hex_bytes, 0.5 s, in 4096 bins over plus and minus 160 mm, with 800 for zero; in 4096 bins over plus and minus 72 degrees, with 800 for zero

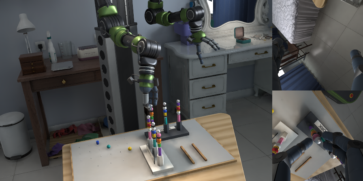R 19 498 1089, 8 97 22, 37 -24 90, 19, tips 0 -19 146, 12 17 146, -12 18 146. L 358 424 1515, 38 76 -53, -40 65 64, 126, tips 0 75 145, 12 -74 147, -12 -74 147. Base. Camera 670, -3 37 93, 100 9 0

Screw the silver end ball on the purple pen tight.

7F08007FD8018915A0D93800800800800800800800800800800800800800800800000800800800800800800800800800800800800
